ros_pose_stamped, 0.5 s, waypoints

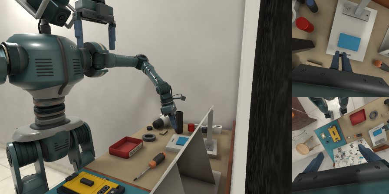R 351 14 482, 0 0 -100, 0 100 0, 110. L 394 448 91, 30 9 -95, 31 -95 0, 9. Base. Camera 829 -347 418, -61 77 -18, 79 62 -2
right_pose: {position: {x: 0.3508, y: 0.0135, z: 0.4823}, orientation: {x: 0.000, y: 1.000, z: 0.000, w: 0.000}}
right_gripper: {position: 0.1100}
left_pose: {position: {x: 0.3944, y: 0.4480, z: 0.0913}, orientation: {x: -0.976, y: -0.154, z: -0.155, w: 0.022}}
left_gripper: {position: 0.0095}
base: {forward: 0.0000, left: 0.0000, turn_left: 0.000}

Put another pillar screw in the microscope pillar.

right_pose: {position: {x: 0.3510, y: 0.0132, z: 0.4825}, orientation: {x: 0.001, y: 1.000, z: 0.000, w: 0.000}}
left_pose: {position: {x: 0.5533, y: 0.4224, z: 0.0839}, orientation: {x: -0.928, y: -0.334, z: -0.153, w: 0.053}}
left_gripper: {position: 0.0000}
